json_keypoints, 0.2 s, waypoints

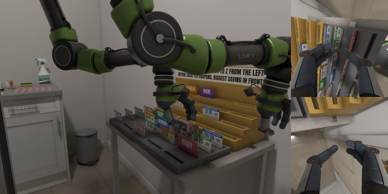R 636 -357 92, 53 15 -83, 85 -10 52, 20, tips 0 -12 146, 12 24 146, -12 24 146. L 444 -183 99, 54 -14 -83, -84 -9 -53, 20, tips 0 12 145, 12 -25 146, -12 -24 147. Base. Camera 23 -637 305, 50 84 -20, 86 -51 -1
{"right": {"points": [571.8, -374.4, 192.1, 618.9, -354.8, 81.7, 652.5, -358.8, 102.4], "thumb": [0.0, -12.3, 145.7], "index": [11.5, 24.3, 146.3], "middle": [-11.5, 24.4, 146.4]}, "left": {"points": [379.6, -165.9, 199.0, 427.2, -184.7, 88.7, 460.5, -181.1, 109.5], "thumb": [0.0, 12.0, 145.3], "index": [11.5, -25.0, 146.4], "middle": [-11.5, -24.2, 146.6]}, "base": [0.0, 0.0, 0.000]}

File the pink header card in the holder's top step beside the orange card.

{"right": {"points": [570.5, -390.3, 180.4, 617.4, -371.3, 69.8, 651.2, -375.3, 90.6], "thumb": [0.0, -12.2, 145.7], "index": [11.5, 24.7, 146.4], "middle": [-11.5, 24.8, 146.5]}, "left": {"points": [365.1, -181.8, 152.5, 412.3, -201.3, 42.1, 445.7, -197.7, 62.8], "thumb": [0.0, 12.8, 146.0], "index": [11.5, -25.0, 146.0], "middle": [-11.5, -24.1, 146.6]}, "base": [-0.2, -0.1, 0.000]}
